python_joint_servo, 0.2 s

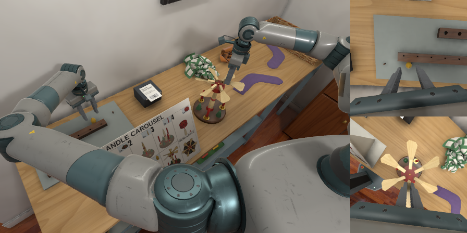R joints 90 29 -90 96 -90 90 9, 629 -125 254, 0 0 -100, 85 -53 0, 11. L joints 71 60 -85 76 -97 76 -124, 628 536 88, 0 0 -100, -64 77 0, 50. Torso joints 815. Base. Camera -1 299 885, 57 -17 -80, -18 -98 9
right.servo_j([1.575, 0.515, -1.564, 1.675, -1.570, 1.579, 0.151])
right.gripper.move(0.011)
left.servo_j([1.235, 1.046, -1.484, 1.321, -1.687, 1.327, -2.166])
left.gripper.move(0.050)
torso.move(0.815)
base.move(0.000, 0.000, 0.000)

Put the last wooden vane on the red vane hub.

right.servo_j([1.572, 0.470, -1.595, 1.626, -1.574, 1.617, 0.083])
right.gripper.move(0.000)
left.servo_j([1.235, 1.045, -1.484, 1.319, -1.686, 1.327, -2.168])
